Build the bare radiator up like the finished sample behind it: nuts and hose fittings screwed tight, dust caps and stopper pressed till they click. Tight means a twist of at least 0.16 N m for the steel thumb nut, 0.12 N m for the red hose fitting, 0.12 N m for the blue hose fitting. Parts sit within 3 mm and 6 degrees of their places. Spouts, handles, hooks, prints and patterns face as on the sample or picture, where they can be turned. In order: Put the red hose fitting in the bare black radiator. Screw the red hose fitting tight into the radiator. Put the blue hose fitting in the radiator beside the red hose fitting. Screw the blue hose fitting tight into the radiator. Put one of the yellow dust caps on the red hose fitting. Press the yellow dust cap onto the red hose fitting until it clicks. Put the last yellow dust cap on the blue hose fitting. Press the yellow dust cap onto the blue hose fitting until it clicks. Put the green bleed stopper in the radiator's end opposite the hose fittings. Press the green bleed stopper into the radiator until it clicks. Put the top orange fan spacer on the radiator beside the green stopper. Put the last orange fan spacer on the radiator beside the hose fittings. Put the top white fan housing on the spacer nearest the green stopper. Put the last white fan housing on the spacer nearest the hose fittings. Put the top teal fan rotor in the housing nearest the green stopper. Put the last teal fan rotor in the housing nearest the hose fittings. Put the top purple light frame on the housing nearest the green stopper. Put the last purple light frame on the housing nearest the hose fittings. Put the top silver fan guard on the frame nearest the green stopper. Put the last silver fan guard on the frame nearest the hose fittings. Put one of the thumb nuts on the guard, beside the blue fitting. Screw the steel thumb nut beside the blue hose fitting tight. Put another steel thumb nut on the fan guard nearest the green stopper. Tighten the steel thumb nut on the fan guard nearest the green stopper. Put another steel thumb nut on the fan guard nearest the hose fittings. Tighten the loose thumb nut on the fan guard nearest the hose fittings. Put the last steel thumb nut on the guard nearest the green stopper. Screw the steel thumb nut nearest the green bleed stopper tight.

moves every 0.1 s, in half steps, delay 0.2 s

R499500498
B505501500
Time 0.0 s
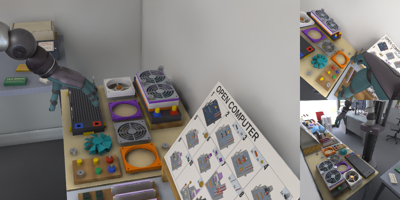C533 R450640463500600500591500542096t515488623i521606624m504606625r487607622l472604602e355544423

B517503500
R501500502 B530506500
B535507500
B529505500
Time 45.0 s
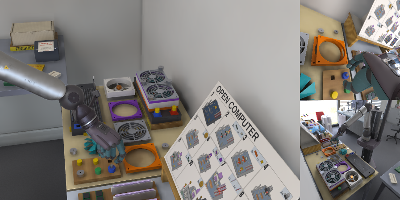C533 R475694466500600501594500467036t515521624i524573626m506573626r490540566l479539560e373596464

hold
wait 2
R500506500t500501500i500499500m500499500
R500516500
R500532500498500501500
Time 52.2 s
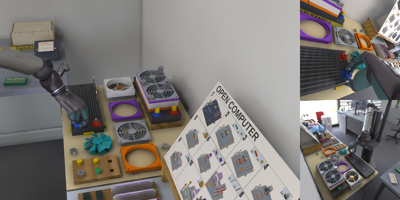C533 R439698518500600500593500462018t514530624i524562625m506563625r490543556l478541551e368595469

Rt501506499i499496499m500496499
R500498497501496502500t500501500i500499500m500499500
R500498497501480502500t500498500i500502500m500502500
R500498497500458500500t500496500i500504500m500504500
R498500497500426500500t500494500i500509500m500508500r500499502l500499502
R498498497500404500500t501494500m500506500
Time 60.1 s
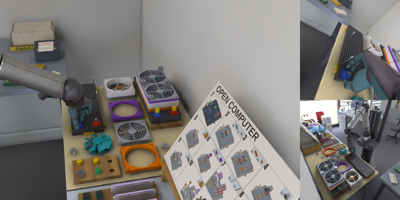C533 R440698518500600500502500600034t514522624i523570626m506571625r490540566l479539559e379597457

Rt501512500i500487500m500488500
R499498498500506500500m500488500
R499498498500524500500t500511500i500492499m500492500
R499500498500550500500t500501499i500495498m500499499
R498500497500578500500t501506498i499493498m500497498l500500499
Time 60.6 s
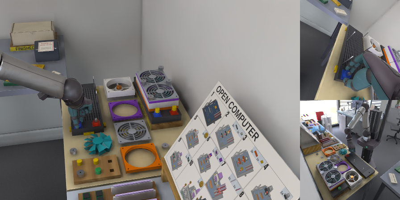C533 R440698518500600500502500600019t515529625i524563627m506563626r490540566l479539559e378597457

R498500497500598500500t502510497i499492498m500495498r500500497l500500498
R498498497500592500500t502514496i498491497m500494497l501500497
R498498497502576499500r500500497
R499498498502562499500r500500497l501501497
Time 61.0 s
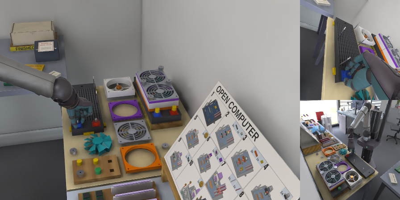C533 R439698518499600499537501593018t514529625i525561626m506562626r490540565l479539559e370595458

R499498498500556497500t504512497
R499498498499552498500r500500497l500500498
R499498498500550500500r499500497l500500498
R497498500500548500500
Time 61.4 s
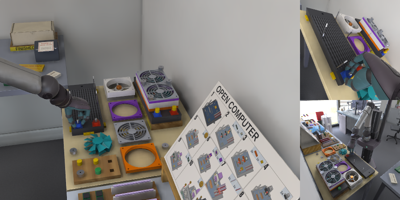C533 R439698518499600500571501570017t514530624i525561626m506562625r491540561l479539555e362594459

R497498500500548500500
R497498500500548500500m500494498r500501498l500501498
R499498498500550500500
R499498498500562500500
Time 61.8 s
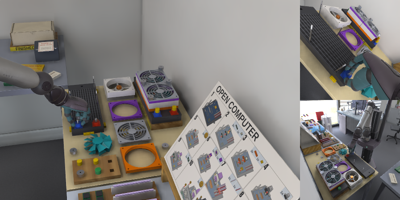C533 R439698518499600500587501549017t514530624i524562626m506562625r490540558l479539553e360594459

R499498498499574498500
R499498498499588498500t505511497r500502499l500501499
R500498500499600498500e541506546
R500498500499598498500
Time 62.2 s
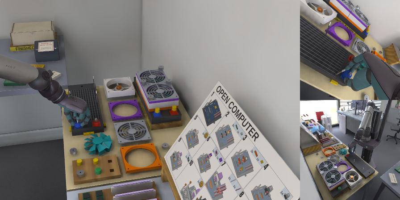C533 R439698518499600500598501518017t514530624i525562626m507563625r490541557l478540551e362594460

R498498501499570498500
hold
hold
hold
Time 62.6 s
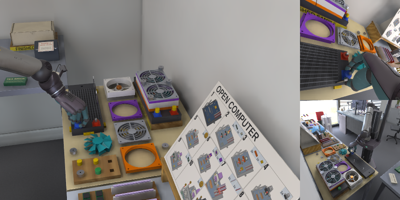C533 R439698518500600500595500467017t515529624i524561626m506562625r490543556l478541551e368595467

hold
R497498500t503511497i498492498m500495498
R497498500500496500500t501504499i499497499m500498499
R497498500500478500500t500499500i500501500m500501500
R497498500500456500500t500497500i500503500m500503500
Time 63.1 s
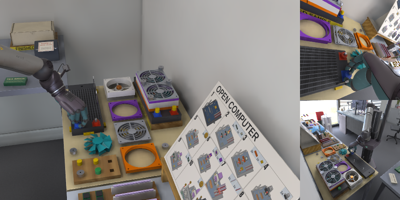C533 R439698518500600500592500462017t515529624i524562626m507562625r490543556l478541551e369595468

R497498500500426500500t500495500i500504500m500505500
R499498498500406500500t500492500i500510499m500508500r500500503l500500502
R499498496500408500500t500496500i500507499m500508499r500499504l500499503
R499498496500422500500m500504500r500498507l501498506
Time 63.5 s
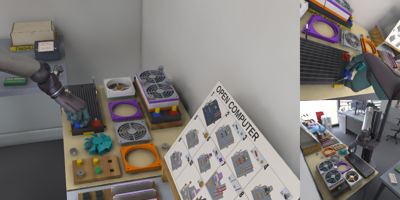C533 R439698519500600500598500481024t515526624i524565626m507566626r490543556l478541551e366595465

R500498497502438499500i499500500l500499503
R500498497502444499500m500499500r499501503
R500498497502448499500m500499500r500500502l500500502
R500498497500450500500r500500502l500500503
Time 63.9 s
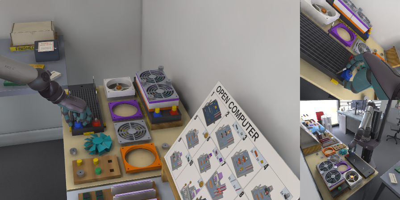C533 R439698518499600500595501532034t515522624i524571625m507572625r490541563l478540556e361594460

R500498497499452498500r500499503l501500502
R502498499499452498500r500499501l501500502
R502498499502452499500r500499501
R502500499502450499500
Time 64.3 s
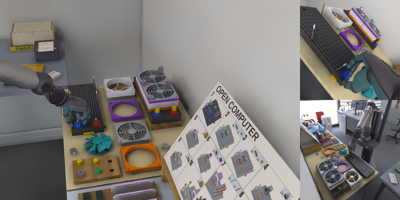C533 R439698518499600500582501557034t515522624i523571625m507571625r490541566l478540558e360594459

R500500500502440499500l500499501e532502493
R500498500502428499500
R500496500502414499500
R500496500503398500500
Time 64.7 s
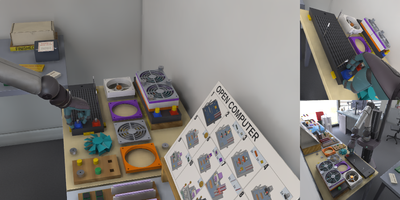C533 R439699518500600499562501578034t515522624i523571625m507571625r490540566l479539560e363594459

R500498500503396500500
R500498497503422500500
hold
R498498497500484500500
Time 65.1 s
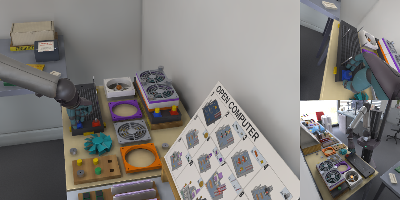C533 R439698518500600500520500598034t515522624i523571625m507571625r490540566l478539560e374596457

hold
R499500498
Rt500501500i500499500m500499500
Rt500512500i500488500m500488500
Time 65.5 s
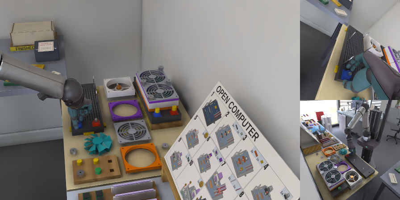C533 R439698518500600500501500600034t515522624i523571625m507571625r490540566l478539560e379597457

hold
R499498498500516500500t500511500i500489500m500489500
R499498498500538500500t500503499i500500499m500499499l500500499
R499500498499568498500t501508497i499499498m499498497r500500498l501501498
R499500498499594498500t502512496i499497498m499496497r500500497l501500497
